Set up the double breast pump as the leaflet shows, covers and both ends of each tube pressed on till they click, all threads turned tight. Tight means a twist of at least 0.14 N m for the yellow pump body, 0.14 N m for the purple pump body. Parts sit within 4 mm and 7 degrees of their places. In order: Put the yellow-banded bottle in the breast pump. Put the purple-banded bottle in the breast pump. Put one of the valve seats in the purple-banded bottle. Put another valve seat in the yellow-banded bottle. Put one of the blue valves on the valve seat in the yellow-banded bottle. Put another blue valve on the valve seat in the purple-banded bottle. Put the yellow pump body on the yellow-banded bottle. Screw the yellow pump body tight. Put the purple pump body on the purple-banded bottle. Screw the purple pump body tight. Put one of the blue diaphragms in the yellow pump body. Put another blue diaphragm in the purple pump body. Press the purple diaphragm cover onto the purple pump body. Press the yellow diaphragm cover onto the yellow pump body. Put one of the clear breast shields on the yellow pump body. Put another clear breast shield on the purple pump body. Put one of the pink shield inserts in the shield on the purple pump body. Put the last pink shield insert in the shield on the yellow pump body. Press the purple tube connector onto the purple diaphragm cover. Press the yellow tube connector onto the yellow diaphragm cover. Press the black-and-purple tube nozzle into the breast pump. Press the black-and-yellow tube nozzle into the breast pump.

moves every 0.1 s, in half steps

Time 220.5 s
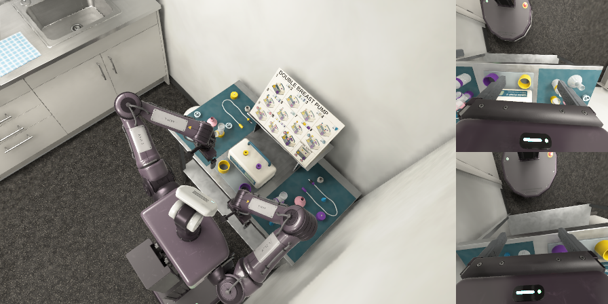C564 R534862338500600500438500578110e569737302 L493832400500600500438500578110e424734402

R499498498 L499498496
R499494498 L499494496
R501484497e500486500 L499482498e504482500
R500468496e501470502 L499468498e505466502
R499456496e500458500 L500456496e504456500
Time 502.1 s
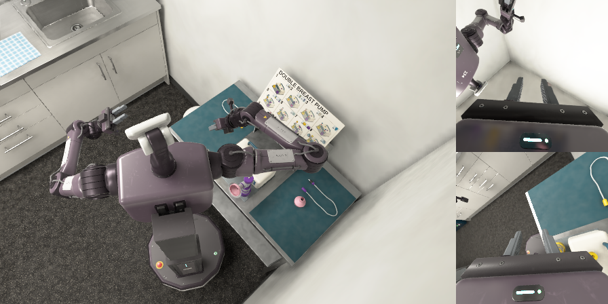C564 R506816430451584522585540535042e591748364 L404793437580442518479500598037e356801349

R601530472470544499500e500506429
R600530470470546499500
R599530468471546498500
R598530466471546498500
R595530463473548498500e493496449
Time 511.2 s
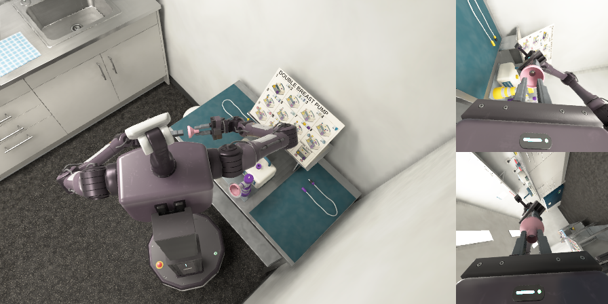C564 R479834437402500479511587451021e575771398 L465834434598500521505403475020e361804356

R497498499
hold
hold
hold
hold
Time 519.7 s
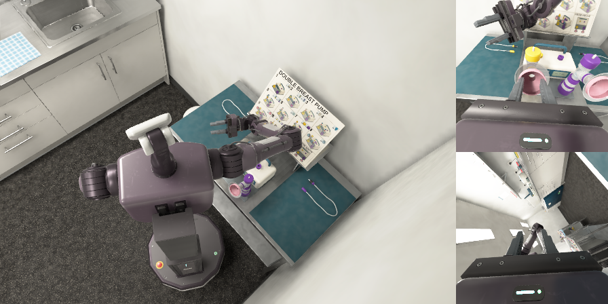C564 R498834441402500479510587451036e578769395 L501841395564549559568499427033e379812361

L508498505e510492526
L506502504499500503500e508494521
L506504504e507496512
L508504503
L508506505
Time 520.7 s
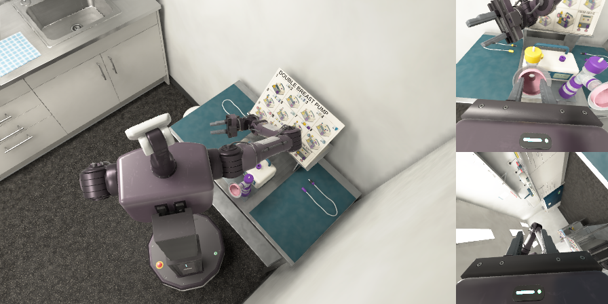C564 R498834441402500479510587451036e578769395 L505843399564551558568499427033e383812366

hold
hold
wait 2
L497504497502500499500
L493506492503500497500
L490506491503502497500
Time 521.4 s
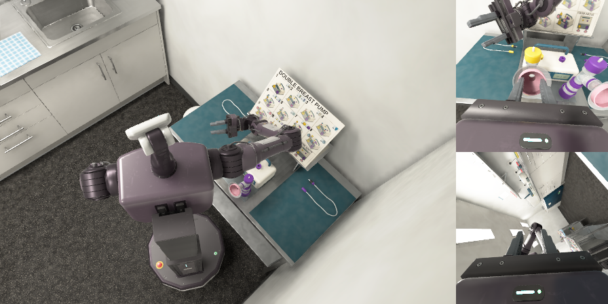C564 R499834441402500479510587451036e578769395 L505843399564549559568499427033e382812366

L489506489505500496500
L490506491
L495504491502500499500
hold
hold
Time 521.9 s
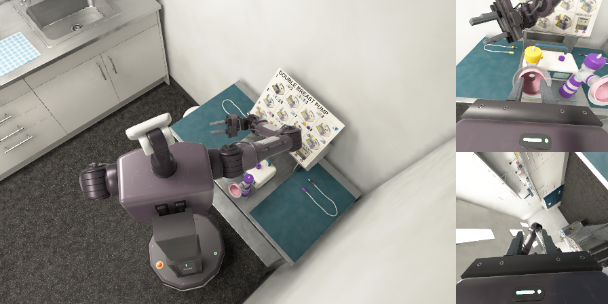C564 R499834441402500479510587451036e578769395 L503844397565546560568499426033e381812365

L499500498500500500490
L499500498500500500490
L499500498500500500490
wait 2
L499498498500500500495
R497496497501500497500 L494496496
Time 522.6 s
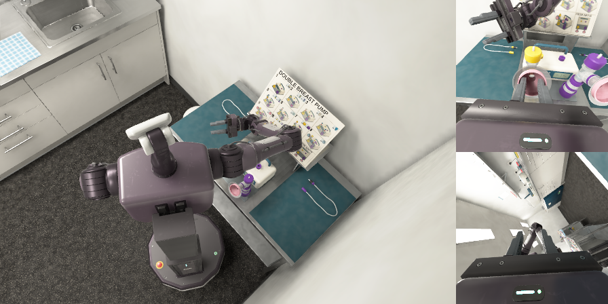C564 R499834441402500479510587451036e578769395 L503844397565546560568499426023e381812365

R493490498503506490500 L475486486
R489484500504512483500 L453474479498500501516
R482482498504516477500 L429470495496498506500
R476482499504520473500 L412472517495498508500
R472486500506520472500 L408472534495498508500
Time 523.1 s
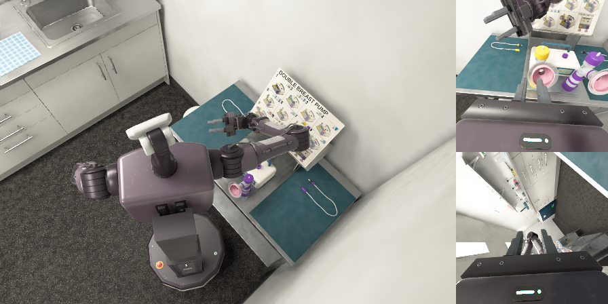C564 R495830442402517492519586452036e584759390 L489838397563551559568500427020e367805363

R472490500506520472500 L410474539495498508500
R472490500506520472500 L413474542495498508500
R471490498507520469500 L413476542493498509500
R473492498505520470500 L413476540493498509500
R471492498506520472500 L411476541493498509500
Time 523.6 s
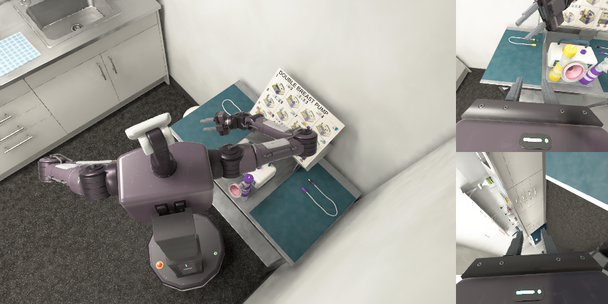C564 R487828442411543512533581452036e588753382 L464831409557559557570501428039e345784359

R471492498506520472500 L412478543493498509500
R474494499505522470500 L412480545493498509500
R474494499505522470500 L412480545492498507500
R473494498506520472500 L412480543493498509500
R473492498508520471500 L412480543493498509500
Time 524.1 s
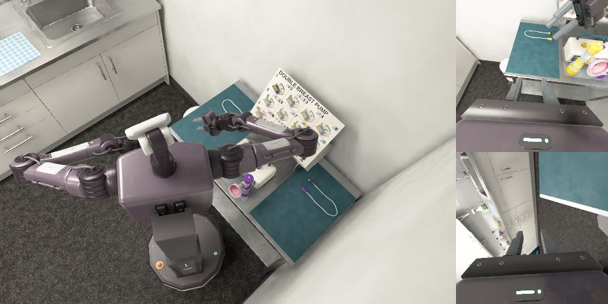C564 R481827442428563529544574449036e587752383 L442826421552566554571502430039e335766352

R473492498505520470500e479502557 L415482542495498508500
R474492499505520470500e466504573 L428486535495498508500
R476492499505522470500e454506586 L442490527496498506500
R476494494506522472500 L467496515
R477494496508520471500 L491498504
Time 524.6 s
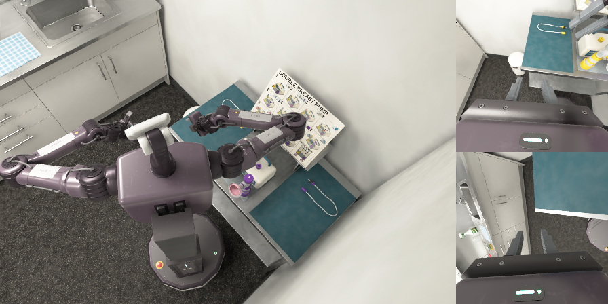C564 R473825442455577544553563443036e577754403 L422822431546572552572504431039e333759346

R477492496505520470500
R476492499506520472500e357476618
R478492500506518476500e358458594
R484494498505516479500e376454561 Le501494508
Re424470530
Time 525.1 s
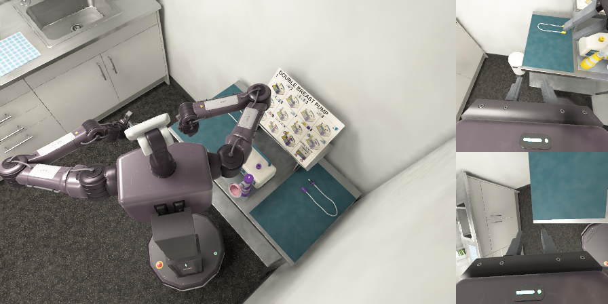C564 R467823442483582555557554438036e542746428 L422822431546572552572504431039e333759347

R502498495500504496500 L503496497
hold
hold
hold
hold
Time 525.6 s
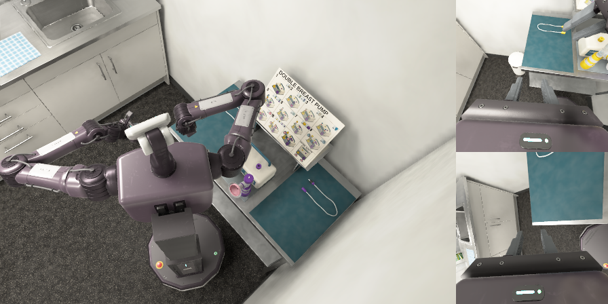C564 R467823442488582556557552437036e539745430 L422822431546572552572504431039e333758347

R499500498 L500500500
R501502497
L504498499
L504498499
hold
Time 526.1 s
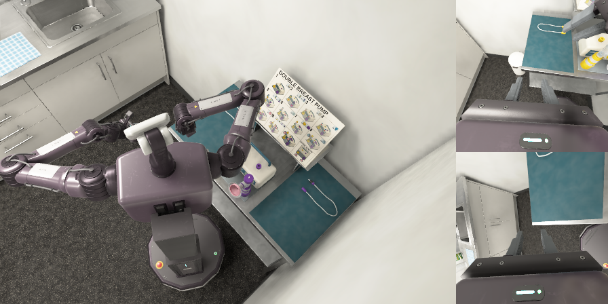C564 R467823442488582556557552437036e539745430 L422822431546572552572504431039e333758347

hold
R501498497 B500500499
B500501495
B500502488
B501503482
B501504477
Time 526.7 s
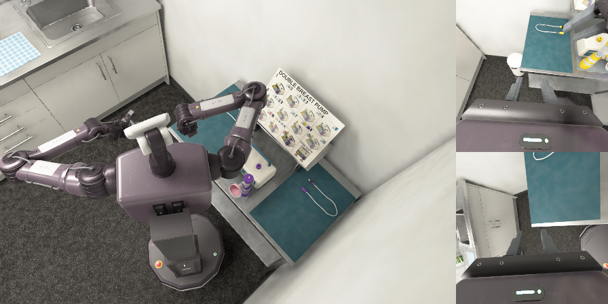C564 R469823441489582556556552435036e542745427 L424822432547572551570504429039e333758351

B501505471
B501506465
B501507460
B501508455
B501509450
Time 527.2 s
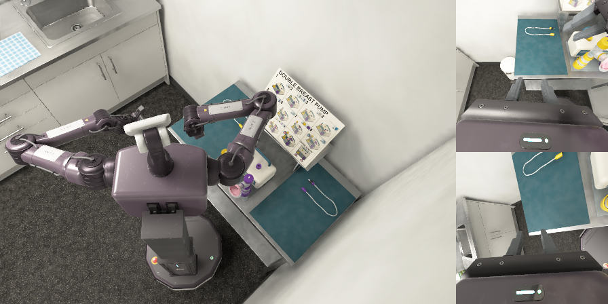C564 R482823440498582557546552428036e551745415 L436822437554572543559504419039e334758370

B502509445
B502510440
B502511436
B502512433
B502512430
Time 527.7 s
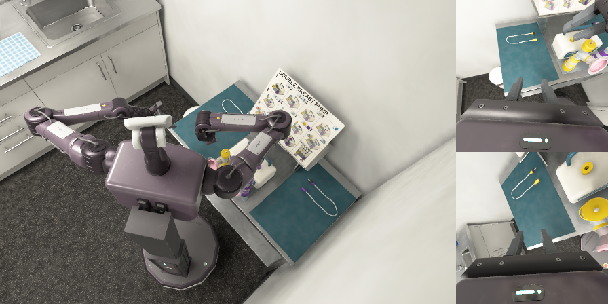C564 R499823434510582556529552420036e563745393 L454822441562572531541504409039e341758400

B502512427
B503513424
B503514422
B503514420
B503513419
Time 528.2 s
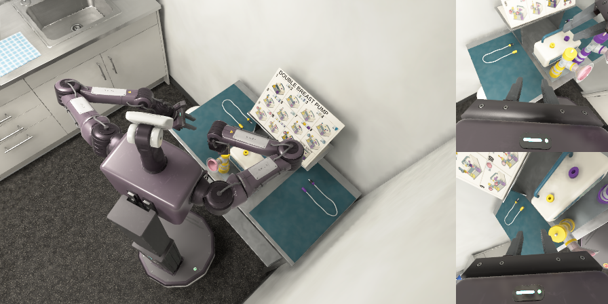C564 R523823418527582550502552414036e570745361 L482822439569572509510504401039e360758434

B503514417
B503514416
B503514417
B503514418
B502514418
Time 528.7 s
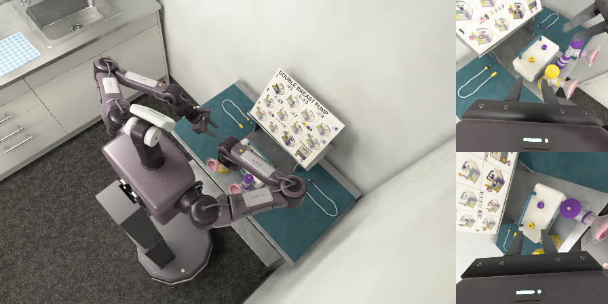C564 R540823396542582539475552418036e567745327 L508822429568572487477504403039e391758462

B502514419
B503514421
B503513423
B503512425
B502512428
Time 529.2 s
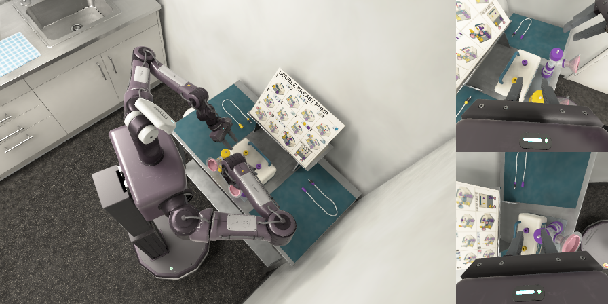C564 R549823370552582525451552430036e554745297 L529822412561572467449504414039e427758479

B502512431
B502511435
B502511439
B502510443
B501509447
